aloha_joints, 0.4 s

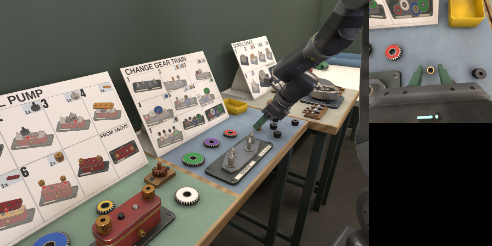R joints 32 34 88 38 37 112, 546 -266 27, 55 10 -83, 17 -98 0, 38. Torso joints 377. Camera 57 524 442, 69 -59 -42, -65 -76 -1
[0.559, 0.600, 1.530, 0.660, 0.654, 1.948, 0.35, 0.377]

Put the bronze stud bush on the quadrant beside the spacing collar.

[0.561, 0.606, 1.530, 0.665, 0.650, 1.941, 0.00, 0.377]
